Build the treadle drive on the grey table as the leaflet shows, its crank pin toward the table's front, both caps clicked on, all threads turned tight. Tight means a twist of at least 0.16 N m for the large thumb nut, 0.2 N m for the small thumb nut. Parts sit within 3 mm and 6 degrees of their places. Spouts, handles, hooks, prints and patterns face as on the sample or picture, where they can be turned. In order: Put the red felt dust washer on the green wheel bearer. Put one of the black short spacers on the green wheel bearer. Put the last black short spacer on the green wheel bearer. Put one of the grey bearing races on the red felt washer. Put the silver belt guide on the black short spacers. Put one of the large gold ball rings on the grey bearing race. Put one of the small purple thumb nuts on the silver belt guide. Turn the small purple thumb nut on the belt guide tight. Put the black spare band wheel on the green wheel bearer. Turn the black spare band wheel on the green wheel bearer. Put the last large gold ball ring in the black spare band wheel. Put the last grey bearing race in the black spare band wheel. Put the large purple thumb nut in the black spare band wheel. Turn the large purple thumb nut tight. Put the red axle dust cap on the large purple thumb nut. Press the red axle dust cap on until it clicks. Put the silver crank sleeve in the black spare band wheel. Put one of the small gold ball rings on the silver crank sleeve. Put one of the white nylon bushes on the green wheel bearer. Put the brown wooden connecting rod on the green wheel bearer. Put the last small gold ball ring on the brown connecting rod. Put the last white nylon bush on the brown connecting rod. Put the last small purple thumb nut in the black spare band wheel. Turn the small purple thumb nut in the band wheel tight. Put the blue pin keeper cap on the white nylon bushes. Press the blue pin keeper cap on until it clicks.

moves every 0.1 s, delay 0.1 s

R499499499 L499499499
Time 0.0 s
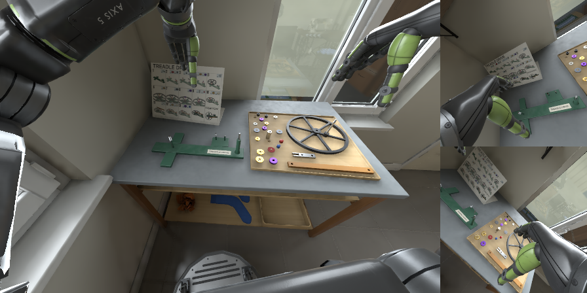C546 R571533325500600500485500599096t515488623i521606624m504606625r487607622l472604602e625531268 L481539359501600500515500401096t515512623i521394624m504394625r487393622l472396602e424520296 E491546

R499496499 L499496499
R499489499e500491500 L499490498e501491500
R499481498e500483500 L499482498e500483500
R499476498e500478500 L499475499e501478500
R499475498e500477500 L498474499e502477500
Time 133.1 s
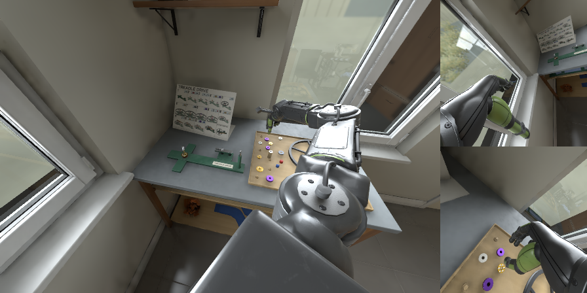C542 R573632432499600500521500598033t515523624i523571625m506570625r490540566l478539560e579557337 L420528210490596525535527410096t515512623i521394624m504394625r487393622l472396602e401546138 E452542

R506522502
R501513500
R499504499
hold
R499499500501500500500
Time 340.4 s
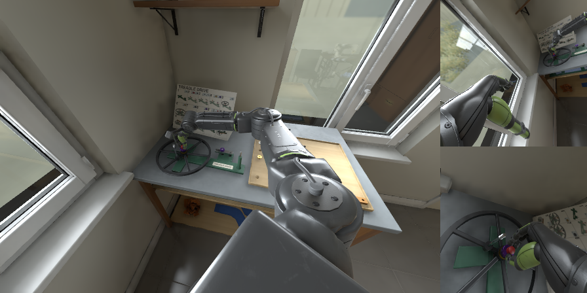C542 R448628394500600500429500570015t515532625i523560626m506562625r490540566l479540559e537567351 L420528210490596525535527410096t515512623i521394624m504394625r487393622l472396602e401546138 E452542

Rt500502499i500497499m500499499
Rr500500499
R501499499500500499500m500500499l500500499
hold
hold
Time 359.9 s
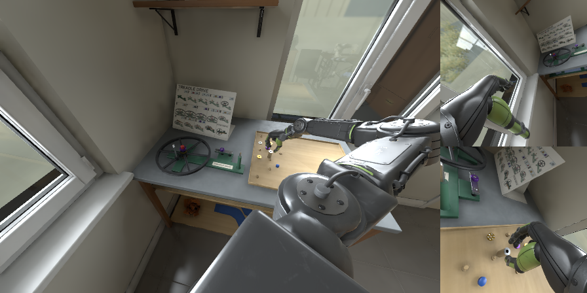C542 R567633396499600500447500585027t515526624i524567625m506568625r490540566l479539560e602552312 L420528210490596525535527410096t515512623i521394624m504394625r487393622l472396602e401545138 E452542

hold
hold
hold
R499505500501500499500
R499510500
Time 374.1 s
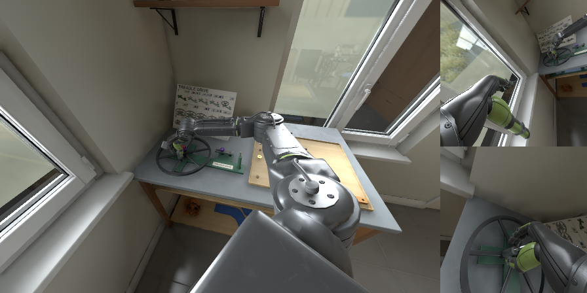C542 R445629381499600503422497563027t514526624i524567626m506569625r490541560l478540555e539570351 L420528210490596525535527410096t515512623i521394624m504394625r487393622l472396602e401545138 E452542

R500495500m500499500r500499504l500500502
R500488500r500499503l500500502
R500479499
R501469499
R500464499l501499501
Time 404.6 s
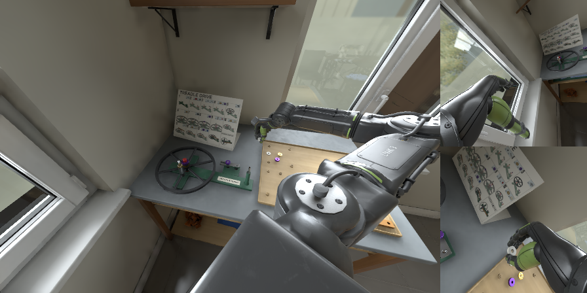C542 R545613391500600500475500597015t514530624i524559625m506562625r490543556l478541551e602549311 L420528210490596525535527410096t515512623i521394624m504394625r487393622l472396602e401545139 E452542

R455492485500483501500
R456493485500483501500
R459493486499483500500
R463494487499485500500
R473496490500489500500
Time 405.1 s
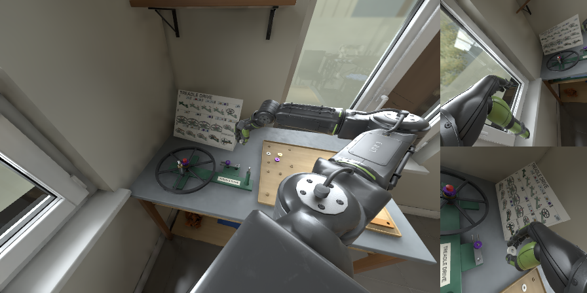C542 R521610382500600500445500583015t514530624i524559626m506562626r490543556l478541551e598551318 L420528210490596525535527410096t515512623i521394624m504394625r487393622l472396602e401546138 E452542

R482497494500493500500
R491498497
R497499499500499501500
R500499500
hold
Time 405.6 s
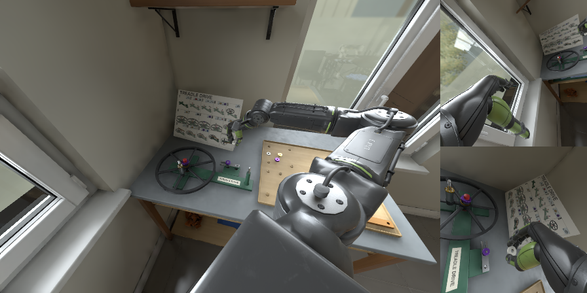C542 R515609380500600500437500578015t514530624i524559626m506562626r490543556l478541551e595551322 L420528210490596525535527410096t515512623i521394624m504394625r487393622l472396602e401546138 E452542

hold
B492502500
B479506500
B465510500
R503495493501500500500 B456512500
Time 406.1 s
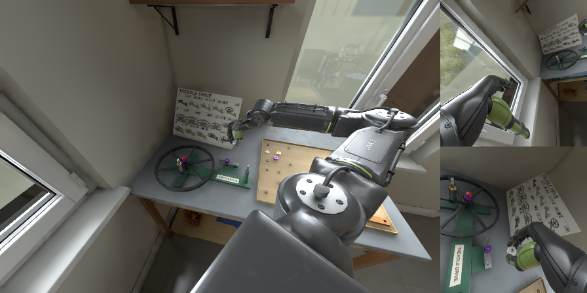C543 R515610379500600499437501578015t514530624i524559626m506562626r490543556l478541551e596551321 L420528210490597524535526410096t515512623i521394624m504394625r487393622l472396602e402546137 E452542

Ri499497499m500491496 B452513500
B453512500
R498501503 B460511500
B472508500
B485504500
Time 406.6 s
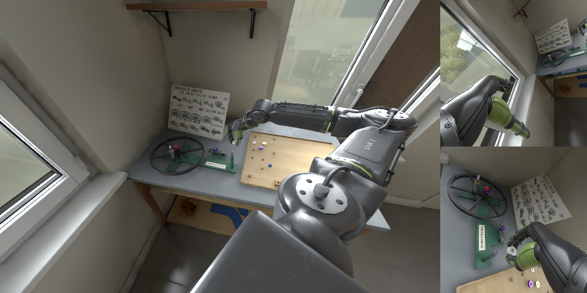C542 R514608381500600501437499578015t514530624i524558626m507562625r490543556l478541551e594552324 L419528211489596525535527410096t515512623i521394624m504394625r487393622l472396602e400546140 E452542

hold
hold
hold
hold
hold
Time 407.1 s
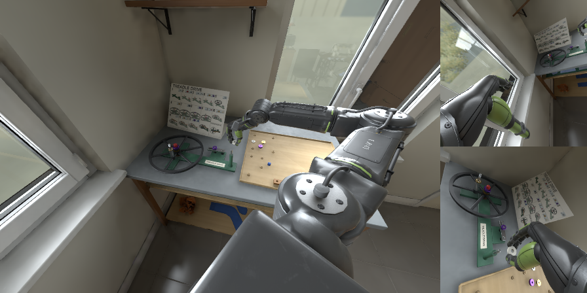C542 R515609379500600500437500578015t514530624i524558626m507562625r490543556l478541551e596551321 L420528210490596524535526410096t515512623i521394624m504394625r487393622l472396602e402546137 E452542

hold
hold
hold
hold
R499503500
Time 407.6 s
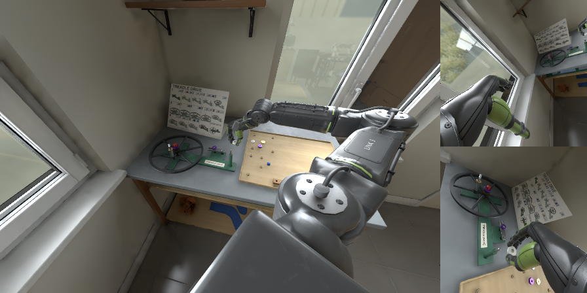C542 R515609380500600500437500578015t514530624i524558626m507562625r490543556l478541551e595551322 L420528210490596525535527410096t515512623i521394624m504394625r487393622l472396602e401546138 E452542

R500506499
R500507499
R500507499
hold
hold
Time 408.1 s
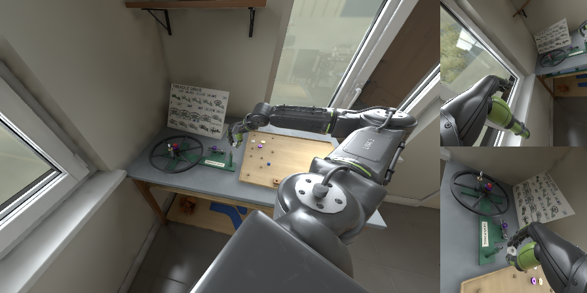C542 R515612379500600500437500578015t514530624i524558626m507562625r490543556l478541551e595551322 L420528210490596525535527410096t515512623i521394624m504394625r487393622l472396602e401546138 E452542

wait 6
R500500500
hold
hold
hold
R495503498
R491506495
R489507494501500501500t501512497m499491496
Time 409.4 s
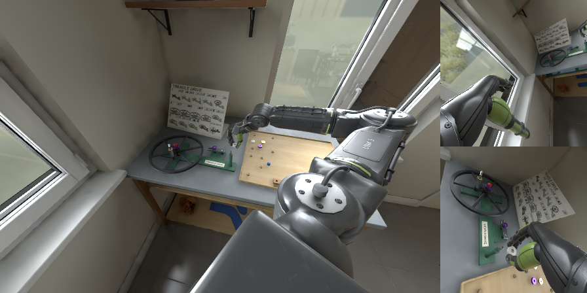C542 R514613379500600500437500578015t514530624i524558626m507562625r490543556l478541551e594551323 L420528210490596525535527410096t515512623i521394624m504394625r487393622l472396602e401546138 E452542

R491507496
R494507498
R497507500
R499505501
R500502502
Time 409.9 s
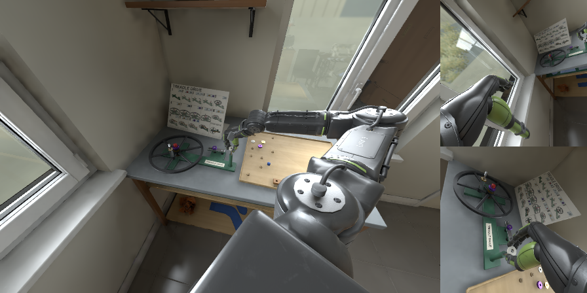C542 R511617377499600501438499578015t515530625i524559626m506561625r490543556l478541551e593552324 L420528210490596525535527410096t515512623i521394624m504394625r487393622l472396602e401546138 E452542

R500501502
R501500501
R501500500
R501501500t499512497
R500501499
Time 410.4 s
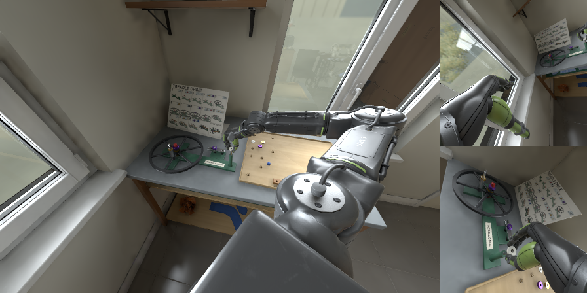C542 R511618378499600501438499578015t515530625i524559626m506561625r490543556l478541551e593552325 L420528210490596525535527410096t515512623i521394624m504394625r487393622l472396602e401546138 E452542

hold
R499501500
R498501500
hold
R498499501
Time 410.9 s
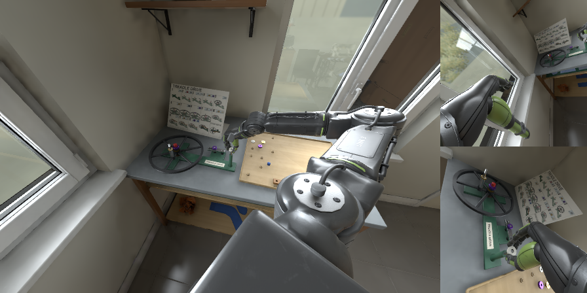C542 R511618378499600501438499578015t515530625i524559626m506561625r490543556l478541551e593552325 L420528210490596525535527410096t515512623i521394624m504394625r487393622l472396602e401546138 E452542

R499500502
Rt498512496m500492496
R500500501
R501500501
R501501500
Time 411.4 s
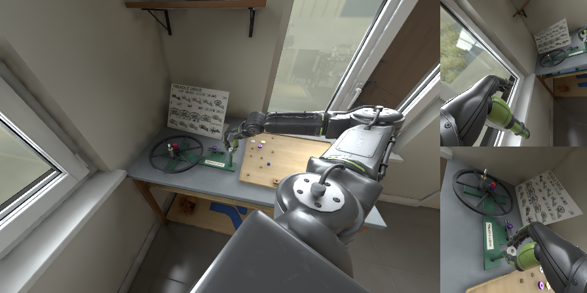C542 R511619378499600501438499578015t514529624i524558625m506561625r490543556l478541551e593552325 L420528210490596525535527410096t515512623i521394624m504394625r487393622l472396602e401546138 E452542

R500502499
hold
hold
hold
R500507500
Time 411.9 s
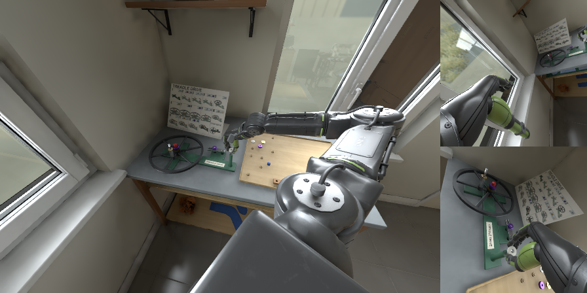C542 R511619378499600501438499578015t514530624i524558625m506561625r490543556l478541551e593552325 L420528210490596525535527410096t515512623i521394624m504394625r487393622l472396602e401546138 E452542

R500513500
R500514500
R500512500
hold
R500501500
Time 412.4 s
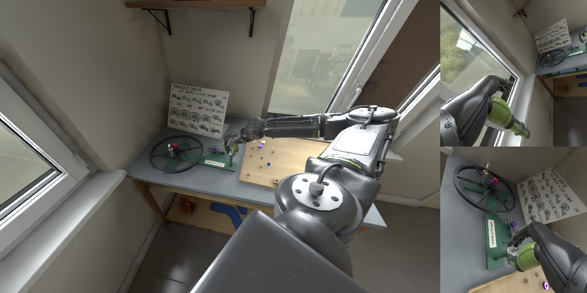C542 R511626378499600501438499578015t513530624i524558625m506562625r490543556l478541551e592552326 L420528210490596525535527410096t515512623i521394624m504394625r487393622l472396602e401546138 E452542

hold
hold
Rt500506498i500499499m500496498
Rt500499500i500499500m500499500
Rt500498500i500502500m500502500
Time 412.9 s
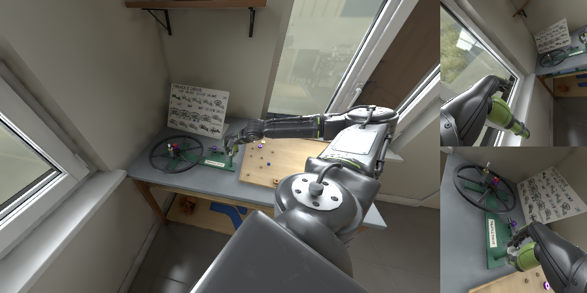C542 R511626378499600501438499578016t513530624i524559625m506562625r490543556l478541551e592552326 L420528210490596525535527410096t515512623i521394624m504394625r487393622l472396602e401546138 E452542

Rt500496500i500504500m500504500
Rt500492500i501513500m500509500r500499502l500499501
Rt501493500i500512500r500497503l501497503
Rt501497500i500508500m500505500r500498506l500498505
Ri499502500m500501500r500499504
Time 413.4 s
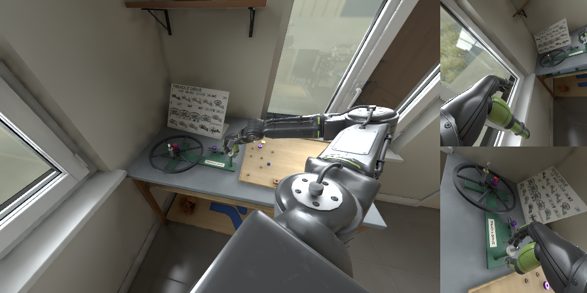C542 R511626378499600501438499578032t514522624i525569625m506570625r490541558l478540552e592552326 L420528210490596525535527410096t515512623i521394624m504394625r487393622l472396602e401546138 E452542

Rr500500503l500500502
Rt501501500r500500502l500501503
R499495500r500500502
R499487500r500500502
R499478500r500500502l501500501
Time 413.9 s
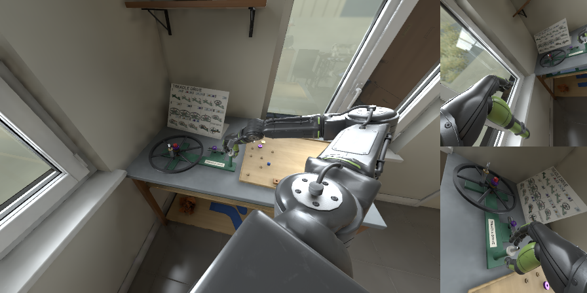C542 R511624378499600501438499578034t515523624i524571625m506571625r490540563l478540558e592552326 L420528210490596525535527410096t515512623i521394624m504394625r487393622l472396602e401546138 E452542

R499471500500501500500r500500502
R499471500500503499500r500500502l501500501
R499477500499505499500l500499501
R499486500499504499500
R499494500
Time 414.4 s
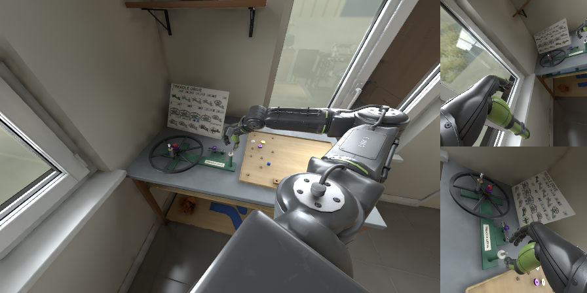C542 R511611378500600500442500581033t515523624i524571625m506571625r490540566l479539559e593551324 L420528210490596525535527410096t515512623i521394624m504394625r487393622l472396602e401546138 E452542

hold
hold
B497500500
B488501500
B475502500
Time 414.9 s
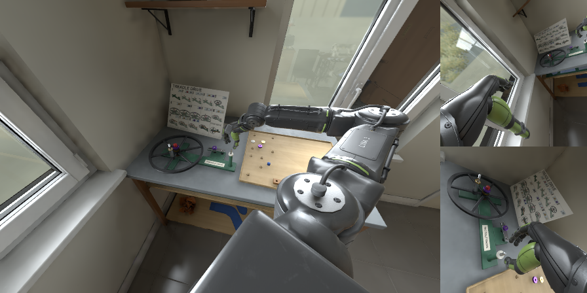C542 R511610377501600500442500582033t515523624i524571625m506571625r490540566l478539560e595551323 L420528210490596525535527410096t515512623i521394624m504394625r487393622l472396602e402546137 E452542

B463504500
B454505500
B449505500
B446505500
B449505501
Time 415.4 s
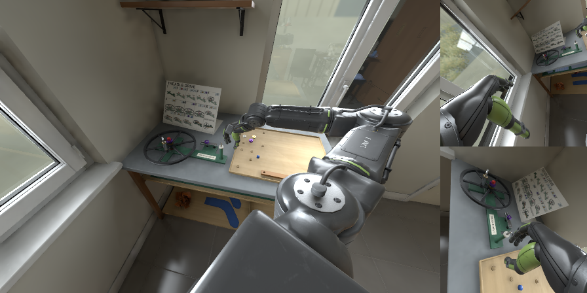C542 R511610378500600500442500582033t515523624i524571625m506571625r490540566l478539560e595551322 L420528210490596525535527410096t515512623i521394624m504394625r487393622l472396602e403546136 E452542

B454504501
B462503500
B472502500
B484502500
hold
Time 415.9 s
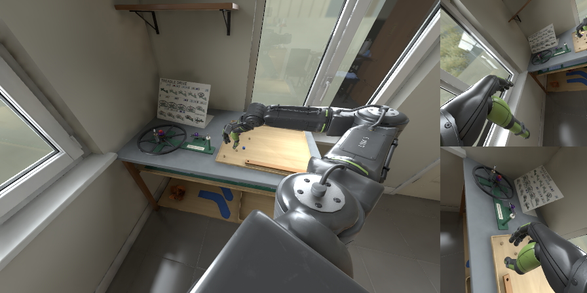C542 R510610378500600501442500582033t515523624i524571625m506571625r490540566l478539560e592551326 L419528211489596525535527410096t515512623i521394624m504394625r487393622l472396602e400546139 E452542

hold
hold
hold
hold
hold
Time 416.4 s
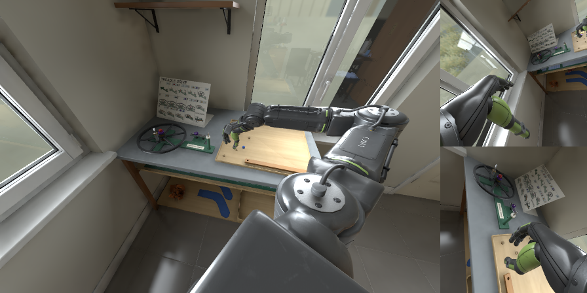C542 R511611377501600500442500582033t515523624i524571625m506571625r490540566l478539560e594551324 L420528210490596525535526410096t515512623i521394624m504394625r487393622l472396602e402546137 E452542

hold
hold
hold
R506500500500503500500t500502500i500498500m500499500
R514499500500506500500t500507499i500496499m500497499r500500498l501501498
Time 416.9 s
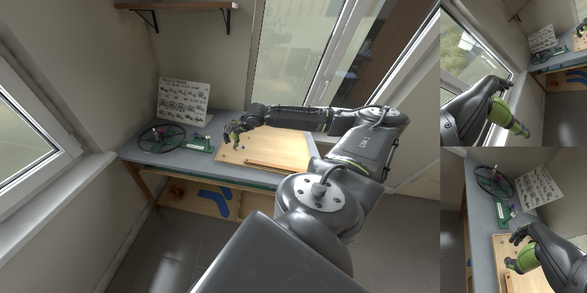C542 R511610378500600500442500582033t515523624i524571625m506571625r490540566l478539560e593551324 L420528210490596525535527410096t515512623i521394624m504394625r487393622l472396602e401546138 E452542

R523499500500510500500t500500501i500499500m500499500r500501500l501500500
R530499500500513500500t500499500i500501500r500500501
R535499499500516500500m500501501r500500501
R538499499500517500500
R539499500500517500500t500499500
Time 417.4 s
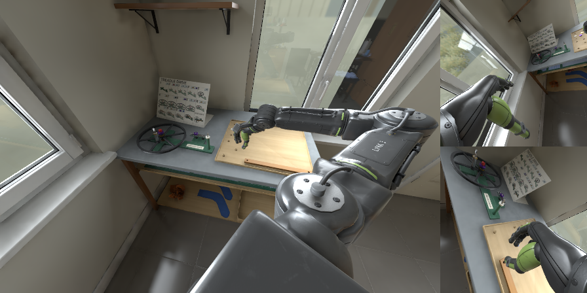C542 R527610378500600500464500593031t515524624i524570625m506570625r490540566l479539560e601548313 L420528210490596525535527410096t515512623i521394624m504394625r487393622l472396602e401546138 E452542

R538499501500517500500
R533500501500517499500e508500484
R529501500500517499500
R525501500500517500500
R523502500500517500500
